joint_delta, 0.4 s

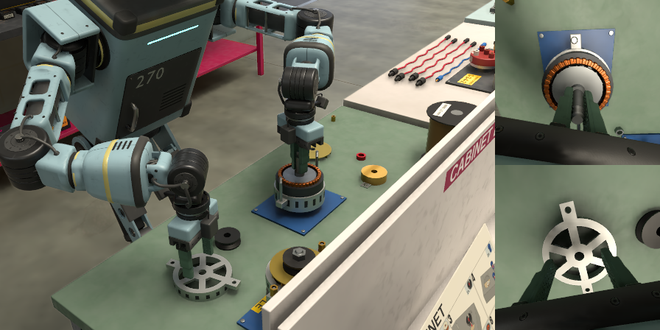R joints 91 51 -73 91 74 -88 24, 537 -327 55, 0 0 -100, -24 97 0, 68. L joints 111 10 -91 76 -94 87 -38, 544 11 115, -1 0 -100, 97 -26 -1, 15. Torso joints 409. Base. Camera 1195 -890 784, -58 64 -51, 76 65 -5

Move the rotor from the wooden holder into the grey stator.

R498500501501498504503500 L508500496503509498502485 T499 B500500500
